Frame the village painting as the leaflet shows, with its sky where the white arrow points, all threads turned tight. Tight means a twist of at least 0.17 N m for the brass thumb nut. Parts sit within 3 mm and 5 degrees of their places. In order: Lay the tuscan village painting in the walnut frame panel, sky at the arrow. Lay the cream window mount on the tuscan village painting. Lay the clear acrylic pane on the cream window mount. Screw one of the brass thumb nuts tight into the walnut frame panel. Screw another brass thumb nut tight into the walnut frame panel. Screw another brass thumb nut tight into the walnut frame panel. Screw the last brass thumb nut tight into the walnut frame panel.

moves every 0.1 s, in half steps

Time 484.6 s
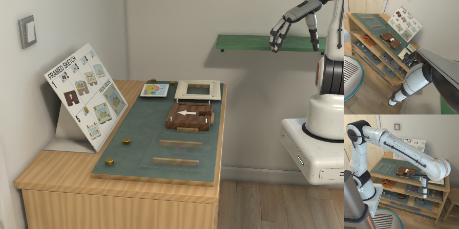C522 R623595666500600500400500493136t521485675i530648677m506649678r482650673l460647646e631503577

R498498498
B498496500
B494487500
B488474500
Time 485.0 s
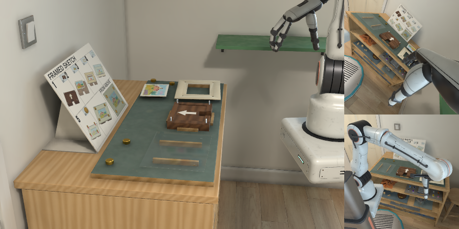C522 R623595668500600500400500493136t521485675i530648677m506649678r482650673l460647646e631503579

B482462500
B477453500
B474448500
B474446500
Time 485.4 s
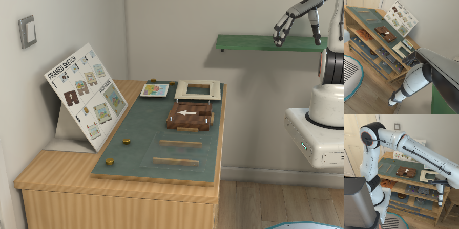C522 R633595691500600500400500493136t521484675i530648677m506649678r482650673l460647646e639503599

B475448500
B477452500
B481461500
B486470500
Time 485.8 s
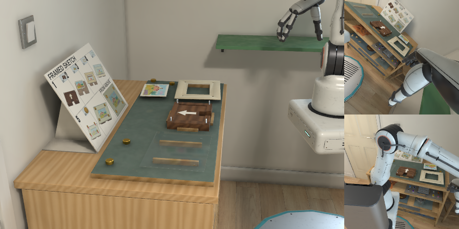C522 R641595711499600500400499493136t521484675i530648677m506649678r482650673l460647646e648503621

B492483500
hold
hold
hold
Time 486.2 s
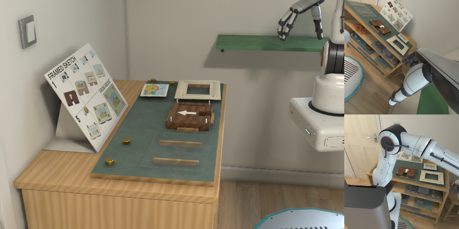C522 R642595713500600500400500493136t521484675i530648677m506649678r482650673l460647646e650503625

hold
hold
hold
hold
R498502498
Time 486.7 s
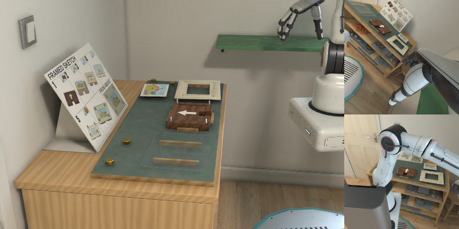C522 R642595714500600500400500493136t521484675i530648677m506649678r482650673l460647646e650503625

R498512498e500512500
R498526498e500530500
R498540498e500542500
R500548498e500544502
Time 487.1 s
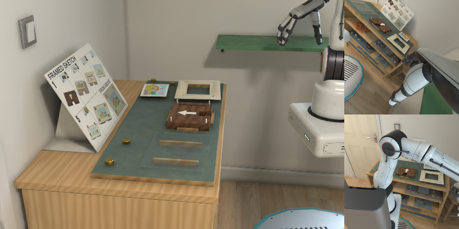C522 R642602714500600500400500493136t521484675i530648677m506649678r482650673l460647646e650508625

R500552498e502544502
R498544498e500542500
R498540498e500540500
R498538498e500540500
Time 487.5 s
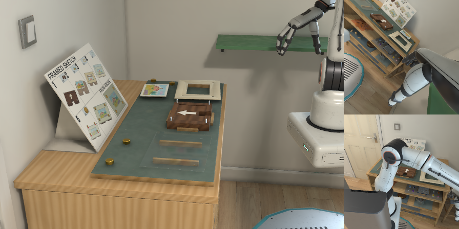C522 R642612714500600500400500493136t521484675i530648677m506649678r482650673l460647646e650518626

R500538498e500540500
R500540498e500540500
R498540498e500540500
R498532498e500540498
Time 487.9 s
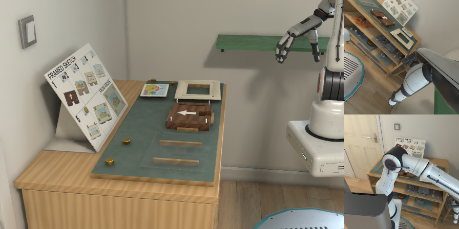C522 R642621714500600500400500493136t521484675i530648677m506649678r482650673l460647646e650527626

R498522498e498538496
hold
hold
hold
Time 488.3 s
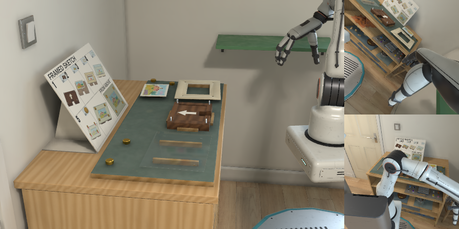C522 R642623714500600500400500493136t521484675i530648677m506649678r482650673l460647646e650531625

hold
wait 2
Ri501500500r500497501
Ri502500500m501500500r500465500l501486506
Ri503500500m502500500r501423476l505444506
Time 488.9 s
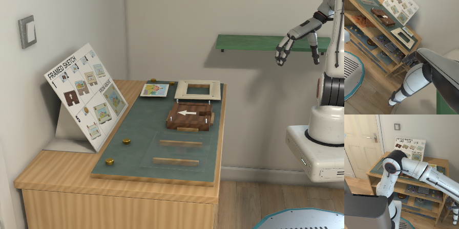C522 R642623714500600500400500493136t521485675i531648677m506649678r482641674l460644647e650531625

Rm503500500r503417439l510413476
Rr504447424l508427440
Ri501500500r502483447l505464437
Rr501498479l501496462
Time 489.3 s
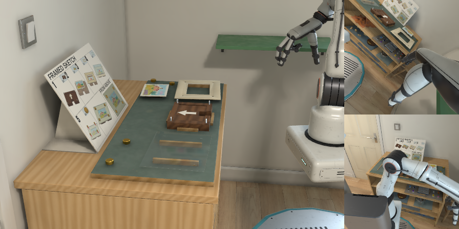C522 R642623714500600500400500493136t521484675i533648677m509649678r486557599l469553598e650531625

Rr500500495l500501488
R494500498t500503501i500494501m500497500r500500498l501502495
R480500495t500509501i500492501m500491500
R460502492t500511501m500489500
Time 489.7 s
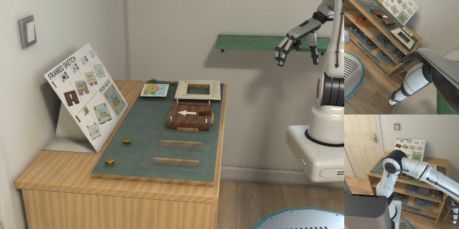C522 R641623714500600500400500493136t522486676i533644678m509648678r486557594l470555586e649531625

R437502487500502500500t500506500i500495500m500495500
R421502484t500501500i500499500
R409502483502502500500t500506501i500496500m500497500r500500498l500500499
R399504483502504500500t500502500i500499500m500497500r500501500l500499500
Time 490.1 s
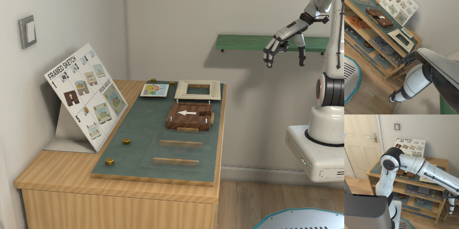C522 R624624711500600500400500494123t522495677i533638678m509640678r486557594l470556584e645529620

R397504480t500505501i500498500m500498500r500500499l500500499
R397502480502502502500t500498500i500501500r500500501l500500501
R397502480502502504500
R395504478502504504500
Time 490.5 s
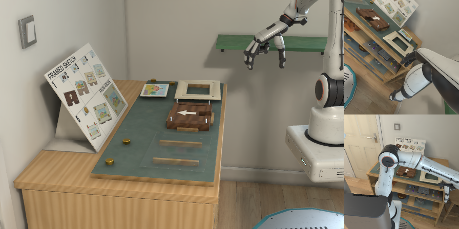C522 R601625707501600499400501496119t522497677i533637678m509637678r486557594l469556585e641528616

R395504480l501500500
R399502481502502504500
R397504482502502504500
R397504482502504502500
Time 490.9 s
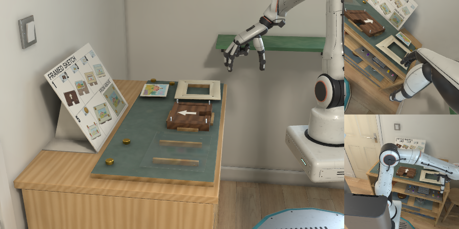C522 R579626703501600499400501498120t522496677i533637678m509638678r486557594l470556585e637528615

R397504480
R397504480502502504500
R397504482502502504500
R397502482502504504500
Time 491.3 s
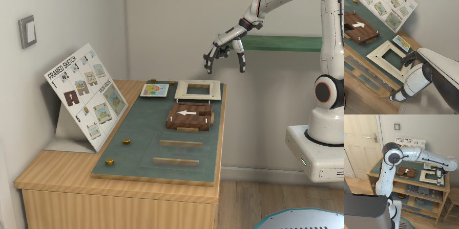C522 R559627700501600499400501500120t522496677i533637678m509638678r486557594l470556585e632529618

R395504480
R397502482502502504500
R397504482502504504500
R399504483
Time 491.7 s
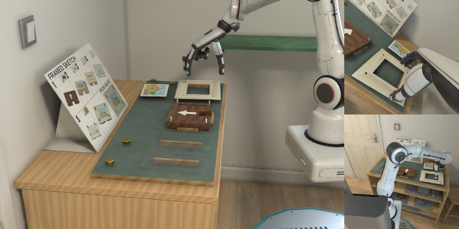C522 R533628696501600499400501503120t522496677i533637678m509638678r486557594l470556585e624532621

R399502483502502504500
R399502483502502504500
R397504482502504504500
R397504482
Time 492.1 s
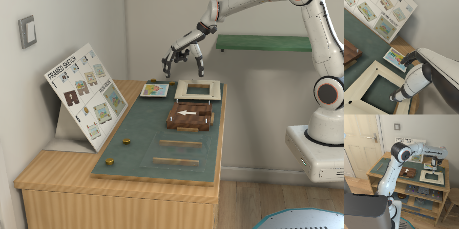C522 R514629692501600499400501504120t522496677i533637678m509638678r486557594l470556585e614536626

R397502482502502504500
R399504483502504504500
R413510485
R427518486
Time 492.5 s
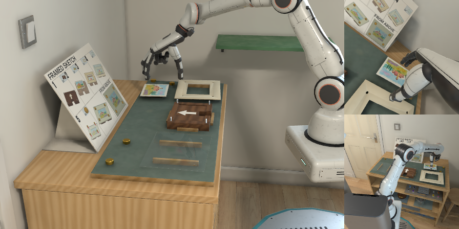C522 R490631688501600499400501507120t522496677i533637678m509638678r486557594l470556585e602543629

R452528491
R480532497
R496518500
hold
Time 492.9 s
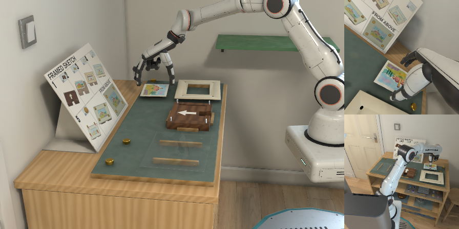C522 R483637687500600499400500507120t522496677i533637678m509638678r486557594l470556585e597547631

hold
hold
R502500500
hold
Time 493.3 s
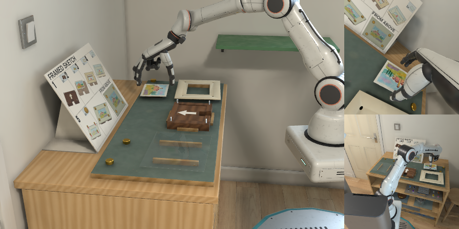C522 R483637687499600500400499507120t522496677i533637678m509638678r486557594l470556585e597547631

hold
R504496498
hold
hold
hold
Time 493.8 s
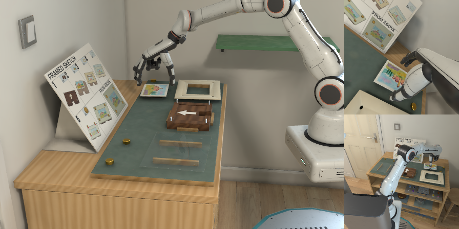C522 R483637687499600500400499507120t522496677i533637678m509638678r486557594l470556585e597546631

R502508498
R500518498
R500522498
R500520498
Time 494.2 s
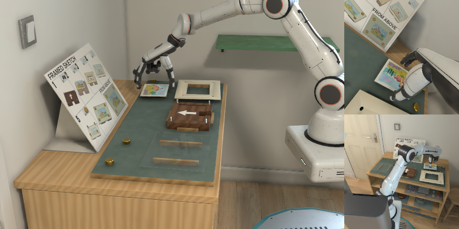C522 R483641687499600500400499507120t522496677i533637678m509638678r486557594l470556585e596547631

R500518498
R500518498
R502510498
R502502498
